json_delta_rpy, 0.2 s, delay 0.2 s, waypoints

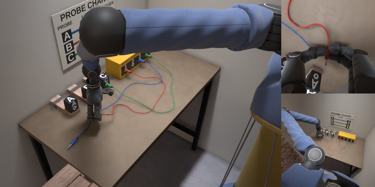R 410 -764 52, 1 1 -100, 80 60 1, 5, tips 0 -15 158, 15 11 160, -15 12 160. Base. Camera 962 -32 979, -57 -49 -66, -66 75 1

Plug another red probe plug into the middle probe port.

{"arm": {"position": {"x": -39.4, "y": -27.9, "z": -2.6}, "rotation": {"roll": 0.0, "pitch": 0.1, "yaw": -18.5}, "grip": 0.00, "thumb": {"thumb_x": 0.0, "thumb_y": 12.8, "thumb_z": -7.2}, "index": {"index_x": 0.0, "index_y": -10.3, "index_z": -5.4}, "middle": {"middle_x": 0.0, "middle_y": -11.9, "middle_z": -6.3}}, "base": {"forward": -0.1, "left": -0.1, "turn_left": -0.1}}
